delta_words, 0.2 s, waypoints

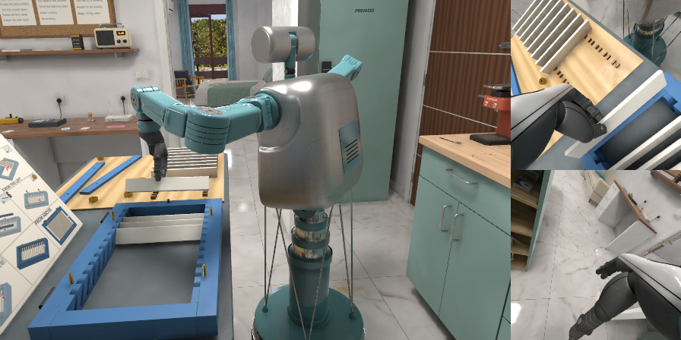R 187 545 1702, 7 100 -4, -84 8 54, 96, tips 15 -12 123, 21 106 124, 4 106 125. L -280 352 959, 5 80 -60, 6 -60 -80, 3, tips 15 -37 124, 20 -55 125, 4 -55 125. Base. Camera 1340, -1 33 94, 100 2 0

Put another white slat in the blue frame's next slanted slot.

R right 0 L right 1 down 19 near 24 tipnear 2 close 3t502485494i500511496m500504498 B500500500
